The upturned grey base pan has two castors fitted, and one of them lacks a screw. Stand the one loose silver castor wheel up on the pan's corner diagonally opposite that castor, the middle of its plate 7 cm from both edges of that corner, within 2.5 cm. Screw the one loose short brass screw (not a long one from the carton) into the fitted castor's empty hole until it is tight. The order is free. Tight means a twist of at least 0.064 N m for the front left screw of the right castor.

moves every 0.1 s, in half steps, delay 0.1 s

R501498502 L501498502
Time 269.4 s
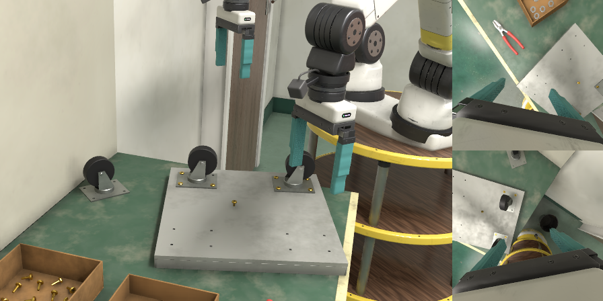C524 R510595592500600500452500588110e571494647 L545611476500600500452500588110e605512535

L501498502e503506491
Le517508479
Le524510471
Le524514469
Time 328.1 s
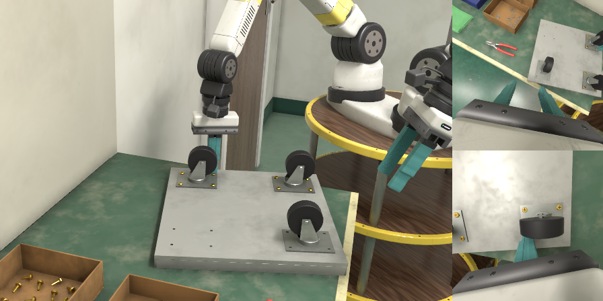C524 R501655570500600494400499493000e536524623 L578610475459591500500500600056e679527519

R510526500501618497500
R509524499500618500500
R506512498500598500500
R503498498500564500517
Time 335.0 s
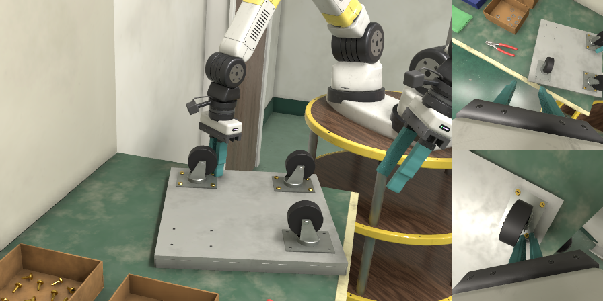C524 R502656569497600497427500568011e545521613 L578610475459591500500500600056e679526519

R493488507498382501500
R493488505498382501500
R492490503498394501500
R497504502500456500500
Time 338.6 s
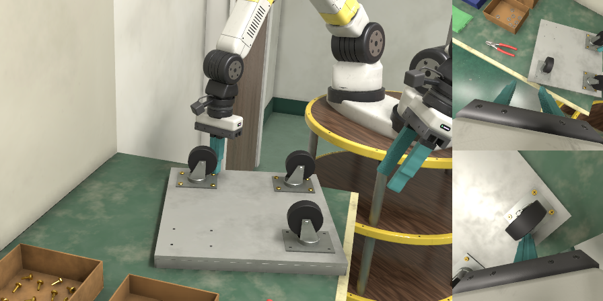C524 R502655570498600495405500531000e541522618 L578610475459591500500500600056e679526519

R494500502500394500500e464520529
R498514501500456500500
R502526503500528500500
R507528503500580500500
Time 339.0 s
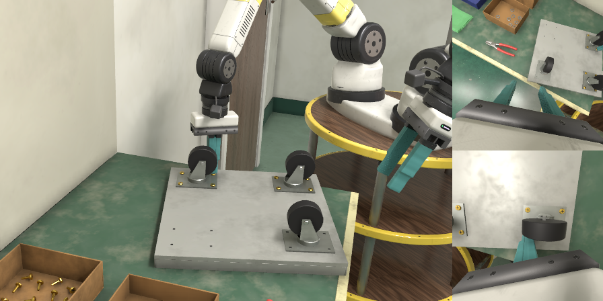C524 R501655570501600495402500480000e538523621 L578610475459591500500500600056e679526519

R508528502500608500500
R510528500500618500500
R509526499499618498500
R506512498501598497500
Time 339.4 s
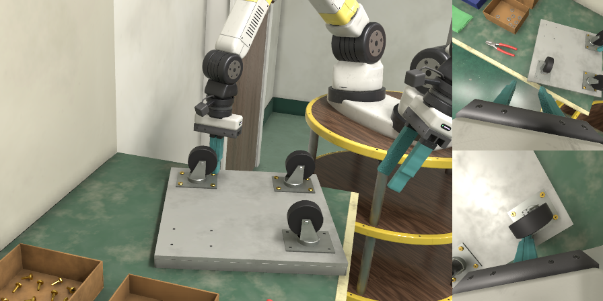C524 R502655569496600495416500554000e547521612 L578610475459591500500500600056e679527519

R503500501502562499500
R501498504500490500500
R497498507498422501500
R494496509500392500500
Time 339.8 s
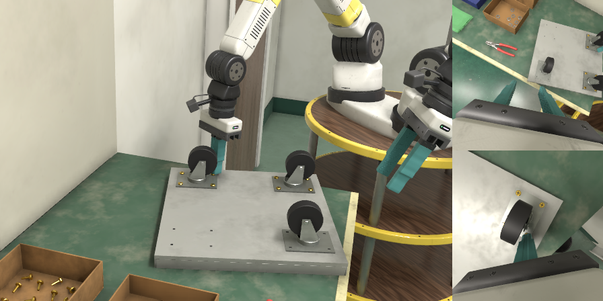C524 R502655569497600496426500568000e546520612 L578610475459591500500500600056e679526519

R493496507500384500500
R494498502500382500500
R494502502498396501500
R497514502498458501500
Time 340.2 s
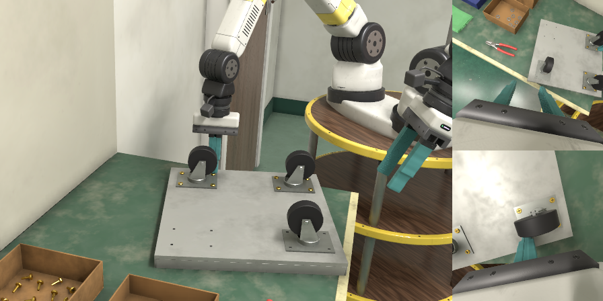C524 R501655570501600495401500488000e537523622 L578610475459591500500500600056e679526519

R502526503500526500500
R507528503500578500500
R508528502500608500500
R508528502501620497500
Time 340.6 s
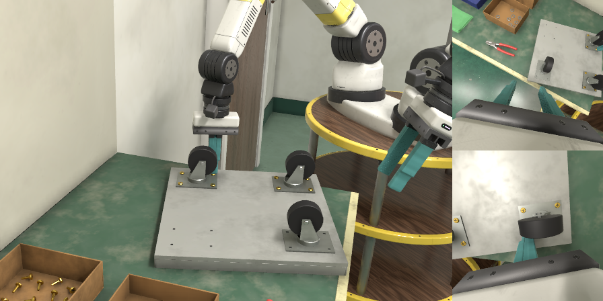C524 R501655570499600494401499513000e542522617 L578610475459591500500500600056e679527519

R507526500501618497500
R507512500500598500500
R503500501500564500500
R501498504500492500500
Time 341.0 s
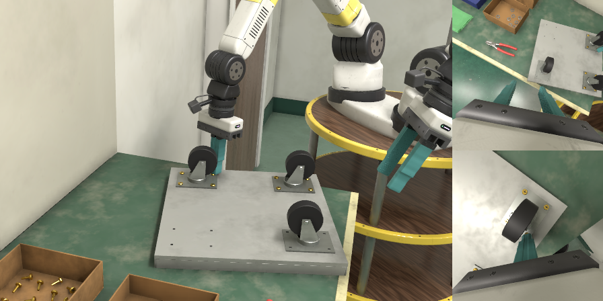C524 R502655569495600496437500577000e549520609 L578611475459591500500500600056e679527519

R497498507500422500500e475504527
R496498508500390500500
R492496506500384500500
R492496503500382500500
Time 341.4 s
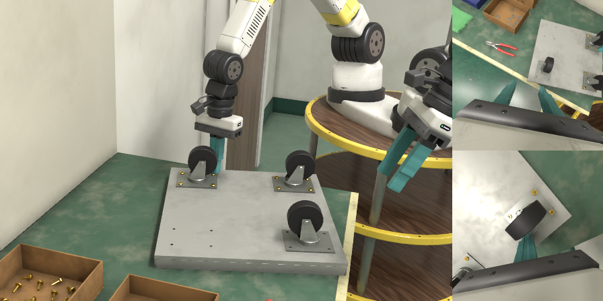C524 R502655570499600495405500531000e542521617 L578610475459591500500500600056e679526519

R494500502498394501500
R498514504498458501500
R502526503500528500500
R507528503500578500500
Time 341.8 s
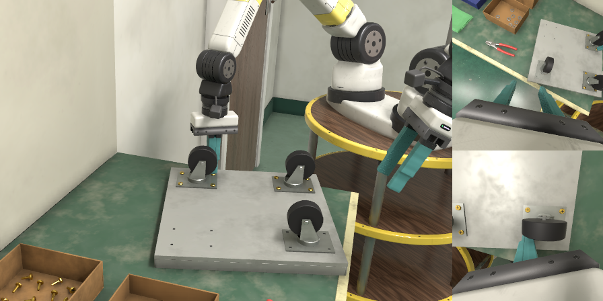C524 R501655570501600494402500480000e538523621 L578610475459591500500500600056e679526519

R508528502500608500500
R510528500502620499500
R509526499501618497500
R506512498499598498500
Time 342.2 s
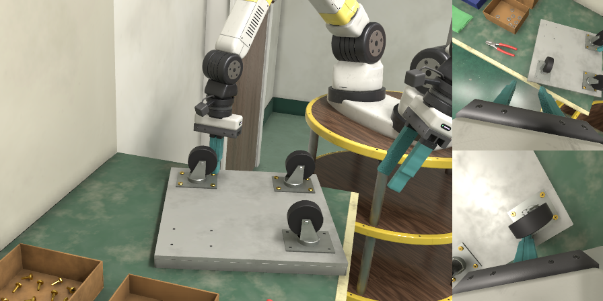C524 R502656569497600495416500554000e547521611 L578610475459591500500500600056e679527519

R504500499500564500500
R501498504500490500500
R497498507500422500500
R494498509500390500500
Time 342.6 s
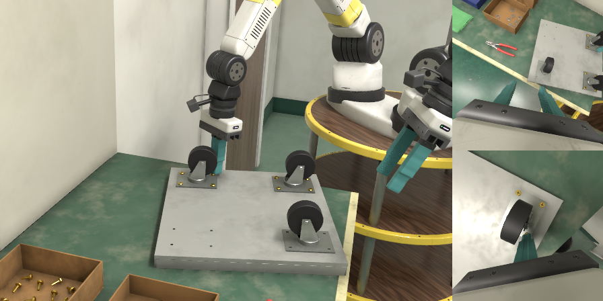C524 R502655569496600496426500568000e547520612 L578610475459591500500500600056e679526519

R493498505500384500500
R492498503500384500500
R494500502498396501500
R498512504498456501500
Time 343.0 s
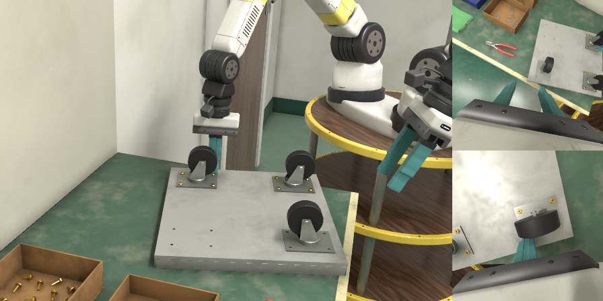C524 R501655570500600495400500498000e539523619 L578610475459591500500500600056e679526519

R502526503500526500500
R507528503500580500500
R508528502500608500500e534502440
R510528500501620497500e538504432
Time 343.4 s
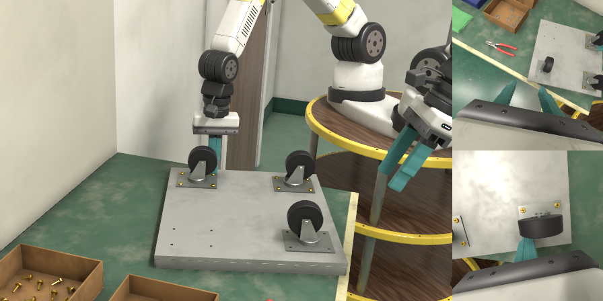C524 R501656570498600494401499513000e542522616 L578610475459591500500500600056e679527519

R509526499501618497500
R506512498502598499500
R503500501500564500517
R501496504500490500500
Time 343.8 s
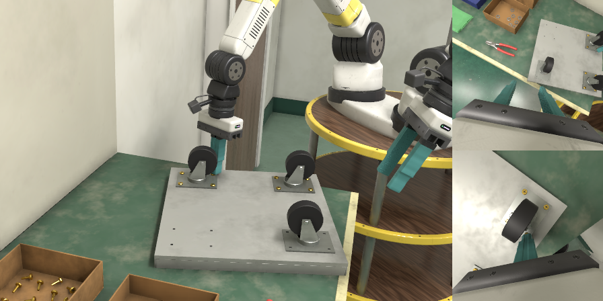C524 R502655569496600497437500577000e550520608 L578610475459591500500500600056e679527519

R497496507500430500500
R497496507498440501500
hold
R503496501500496500500
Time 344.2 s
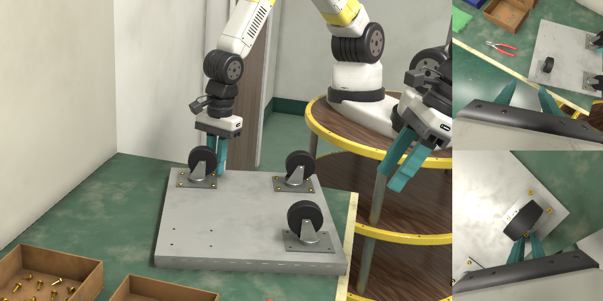C524 R502655570497600495416500554017e546520612 L578610475459591500500500600056e679526519

hold
hold
hold
R498500504500452500483
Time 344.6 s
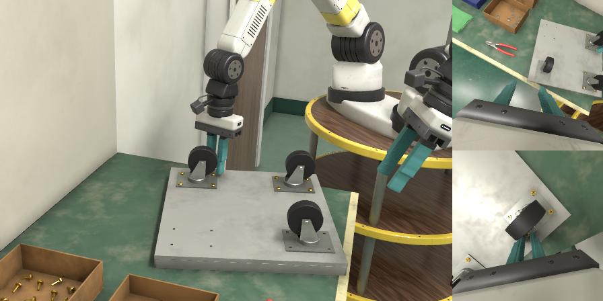C524 R502655569497600495415500553017e546520612 L578610475459591500500500600056e679526519

R494502502500402500500
R491500504500384500500
R492500503498392501500
R497512502498432501500
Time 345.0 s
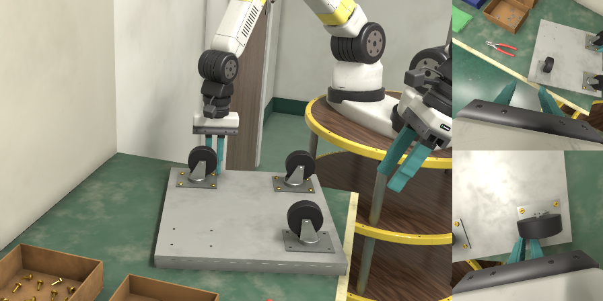C524 R500655570501600495402500478000e538523621 L578610475459591500500500600056e679526519

R500526500
R501532502500504500500
R503536501500518500500
R504538502502548499500
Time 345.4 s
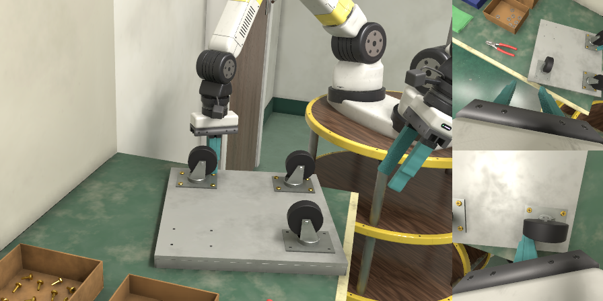C524 R500656570501600494404499471000e537524622 L578610475459591500500500600056e679527519

R507538503501580497500
R508538502500596500500
R507538500500600500500
R506538498502598499500
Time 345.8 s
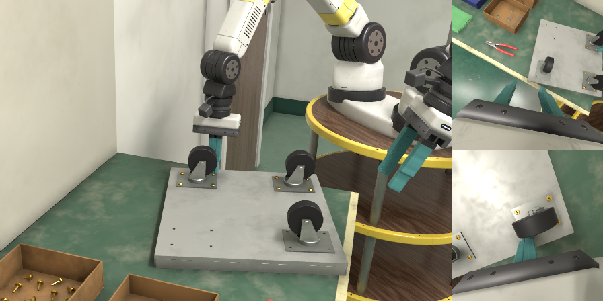C524 R502656570498600494406500535000e543522615 L578610475459591500500500600056e679527519

R506536498502594499500
R506526498500574500500
R503514498500552500500
R502504499500536500500
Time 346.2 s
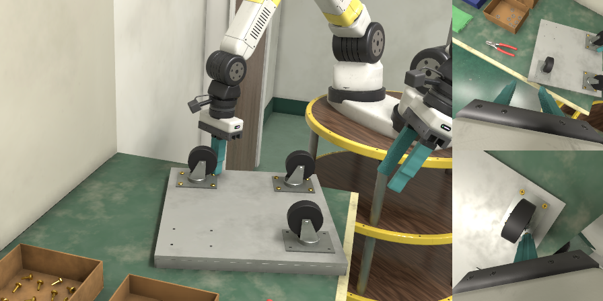C524 R503656569495600496437500578000e550521608 L578610475459591500500500600056e679527519

R503498501500516500517
R501498504500464500500
R497496507500420500500
R496496508498438501500
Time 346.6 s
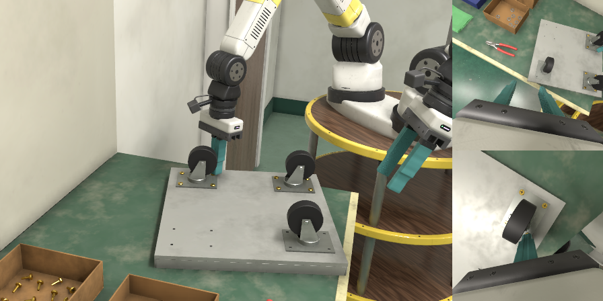C524 R502655569496600497427500568000e550520608 L578610475459591500500500600056e679526519

hold
R503498501
hold
hold
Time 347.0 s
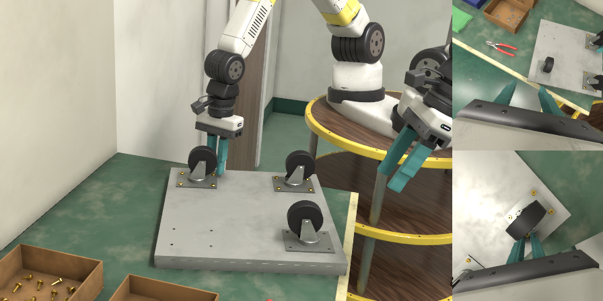C524 R502655569497600495416500554017e547520612 L578610475459591500500500600056e679526519

hold
R498500504500450500483e480508514
R493500505500400500500e462514533
R491498504500384500500
R492500503500392500500
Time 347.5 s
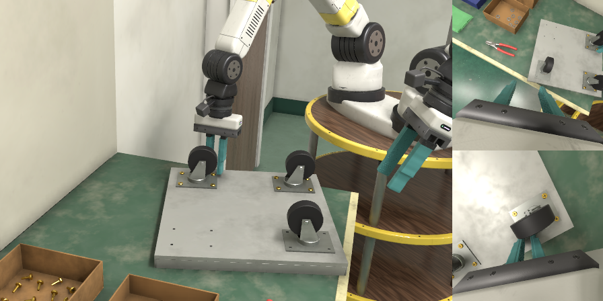C524 R501655569498600495402500520017e543521616 L578610475459591500500500600056e679526519

R496512501500432500500
R498526501
R501532502500502500500
R501536502500518500500
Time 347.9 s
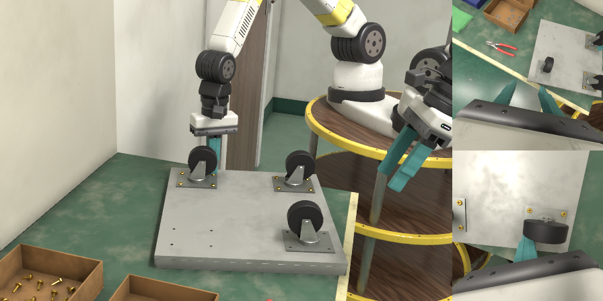C524 R500656569501600495405500468000e537524621 L578610475459591500500500600056e679527519

R504538502500550500500
R507538503500580500500
R508538502500594500500
R507538500502598499500
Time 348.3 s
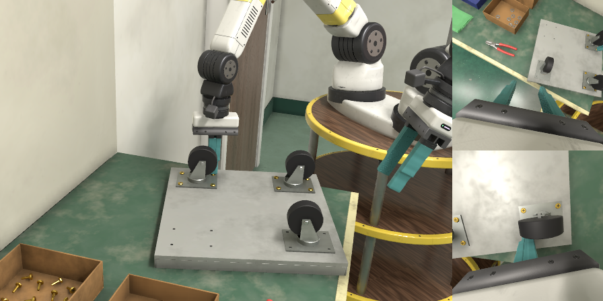C524 R501656570499600494400500509000e542522616 L578610475459591500500500600056e679527519

R509538499502600499500
R508536497500596500500
R506524498500574500500
R504512499501550497500
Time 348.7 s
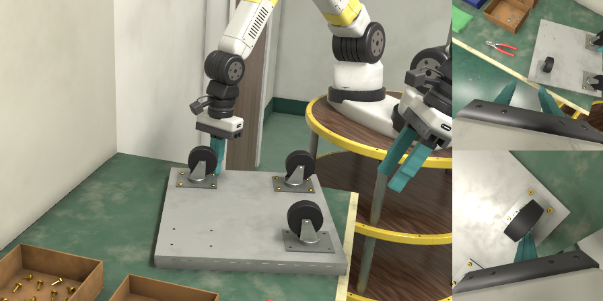C524 R502656569496600495424500565000e548521610 L578610475459591500500500600056e679527519

R503504501499534498500
R503498501498516501517
R501496502500466500500
R497496507500422500500
